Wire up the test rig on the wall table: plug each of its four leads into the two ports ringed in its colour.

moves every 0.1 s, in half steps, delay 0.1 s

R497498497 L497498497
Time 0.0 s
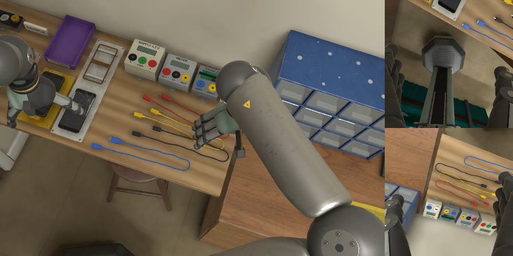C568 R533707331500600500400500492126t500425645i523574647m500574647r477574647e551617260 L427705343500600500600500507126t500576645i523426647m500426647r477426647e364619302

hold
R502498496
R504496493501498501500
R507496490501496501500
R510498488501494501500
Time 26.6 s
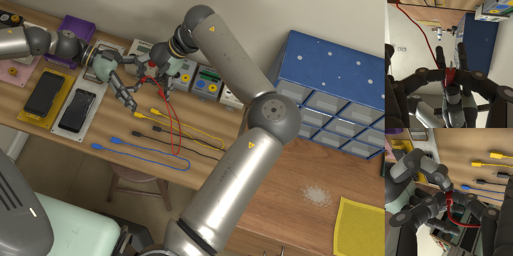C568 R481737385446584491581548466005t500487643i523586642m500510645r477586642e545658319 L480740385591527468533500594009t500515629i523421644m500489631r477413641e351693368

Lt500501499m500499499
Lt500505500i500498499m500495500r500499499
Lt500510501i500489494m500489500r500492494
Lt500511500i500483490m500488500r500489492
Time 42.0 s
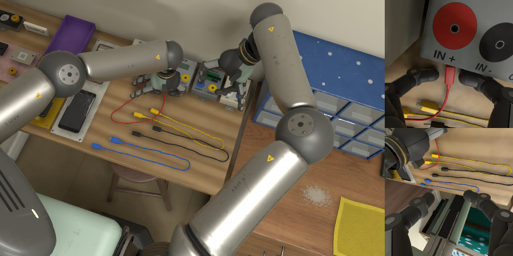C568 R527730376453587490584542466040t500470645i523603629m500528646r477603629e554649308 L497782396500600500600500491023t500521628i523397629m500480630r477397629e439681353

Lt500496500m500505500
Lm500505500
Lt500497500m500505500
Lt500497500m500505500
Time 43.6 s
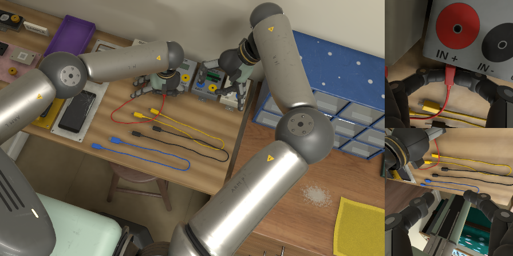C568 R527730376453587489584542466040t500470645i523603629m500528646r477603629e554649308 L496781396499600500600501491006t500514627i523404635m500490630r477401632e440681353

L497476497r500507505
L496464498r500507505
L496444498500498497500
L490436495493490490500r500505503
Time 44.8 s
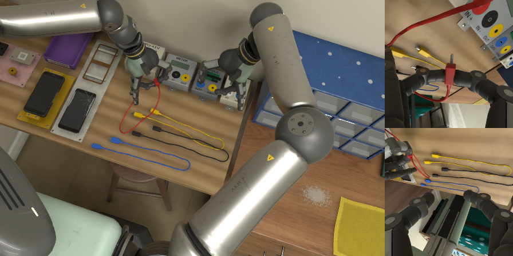C568 R527730376453587490584542466040t500470645i523603629m500528646r477603629e554649308 L490756392543588481584468543006t500514627i523416643m500490630r477418644e391674375

R441498516 L476468486460468469500r500502501
R424498522 L476468486453472470500
R410498527 L476468486451474471500
R403498531 L478468485451476471500
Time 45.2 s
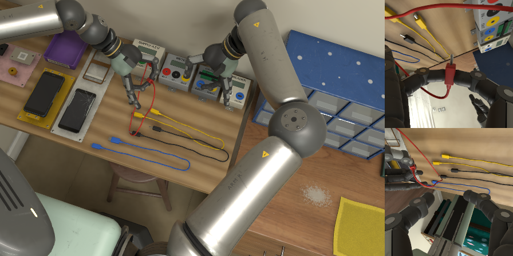C568 R515729380453587489584541466040t500470645i523603629m500528646r477603629e551650312 L486749389568568472562468572006t500514627i523416643m500490630r477422645e370686374

R400498533 L478470485451476471500
R408498528 L481472485454478474500
R420498523 L482474487458480476500
R441498516 L488478490468484481500
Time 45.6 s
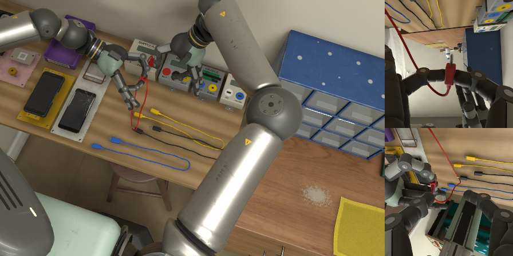C568 R494730388453588489584541466040t500470645i523603629m500528646r477603629e542651320 L481742386584542466542487590006t500514627i523416643m500490630r477422645e356698368

R460500510 L493486490479488487500
R477498505 L497492491488492493500
R493498501 L500496494
L500498497499500499500
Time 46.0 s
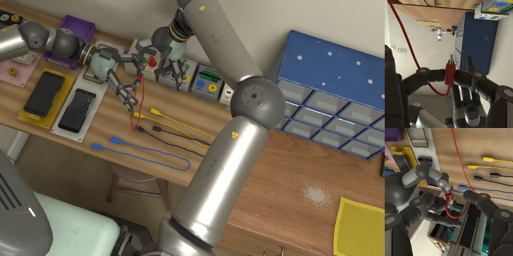C568 R484730391453588489584541466040t500470645i523603629m500528646r477603629e536652324 L479738385591527469533499595006t500514627i523416643m500490630r477422645e349705363

hold
hold
hold
hold
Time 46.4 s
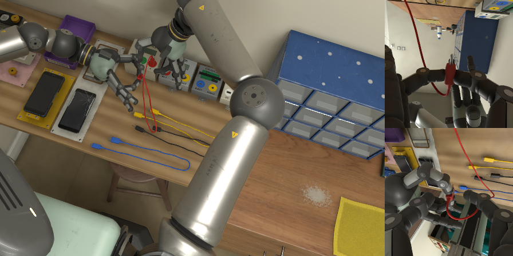C568 R484729391453588490584541466040t500470645i523603629m500528646r477603629e536652324 L479738385591526468533500595006t500514627i523416643m500490630r477422645e349706363

R503498494 L506498497
L507498496
hold
hold
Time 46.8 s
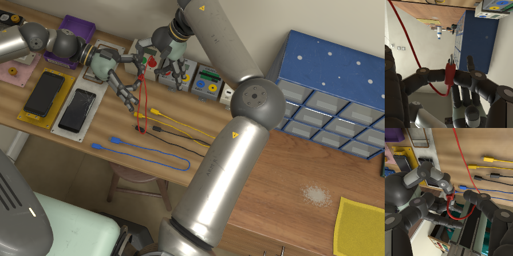C568 R485729391453588490584541466040t500470645i523603629m500528646r477603629e536652323 L480738385591526468533500595006t500514627i523416643m500490630r477422645e350706363

R500498497
hold
hold
hold
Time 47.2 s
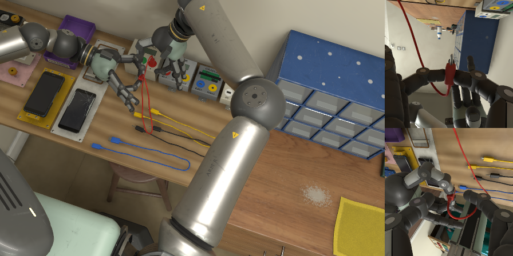C568 R485729391453588490584541466040t500470645i523603629m500528646r477603629e536652323 L480738385591526468533500595006t500514627i523416643m500490630r477422645e350706363

hold
hold
hold
hold
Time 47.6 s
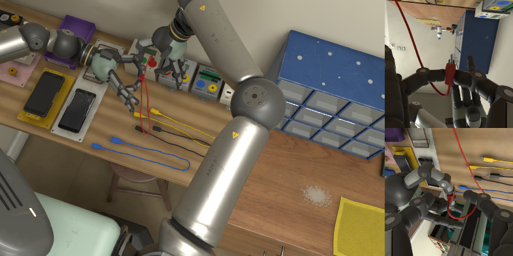C568 R485729391453588490584541466040t500470645i523603629m500528646r477603629e536652323 L480738385591526468533500595006t500514627i523416643m500490630r477422645e350706363

hold
hold
hold
hold
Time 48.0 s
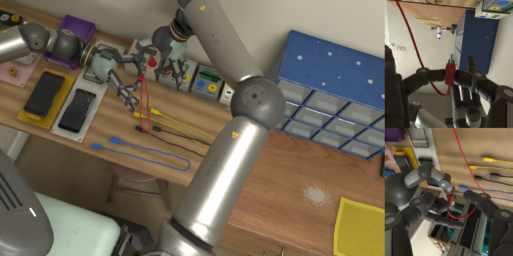C568 R485729391453588490584541466040t500470645i523603629m500528646r477603629e536652323 L480738385591526468533500595006t500514627i523416643m500490630r477422645e350706363

hold
hold
hold
hold
